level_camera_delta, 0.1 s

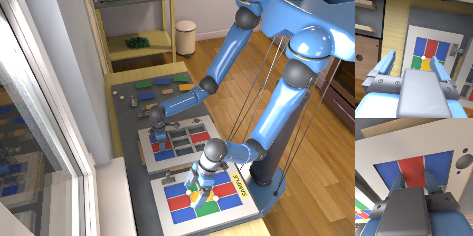R -100 1109 875, 3 100 -3, -27 3 96, 54. L 44 933 501, -32 92 -23, -29 14 95, 94. Base. Camera 1152, -1 72 69, 100 1 0

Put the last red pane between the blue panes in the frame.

R499502501504500503490 L499500500500500500500 B500500500
